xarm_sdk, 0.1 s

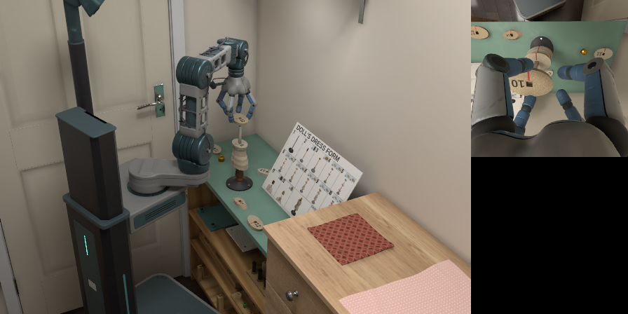R 467 -39 302, 0 0 -100, 90 43 0, 61, tips 0 -49 157, 32 0 153, 0 31 154, -51 0 157. Base. Camera -1000 -1467 1300, 62 60 -50, 70 -71 0
arm.set_servo_cartesian([467.1, -39.0, 302.3, -179.8, 0.0, 115.3])
arm.set_gripper_position(323)
arm.move_thumb(0.0, -48.8, 156.7)
arm.move_index(31.6, 0.0, 153.3)
arm.move_middle(0.0, 31.1, 153.6)
arm.move_ring(-51.2, 0.0, 157.3)
base.move(0.0, 0.0, 0.0)

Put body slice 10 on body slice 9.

arm.set_servo_cartesian([464.7, -38.5, 294.2, -179.1, 1.3, 117.4])
arm.set_gripper_position(245)
arm.move_thumb(0.0, -37.7, 154.4)
arm.move_index(31.3, 0.0, 153.3)
arm.move_middle(0.0, 31.0, 153.7)
arm.move_ring(-30.7, 0.0, 152.8)
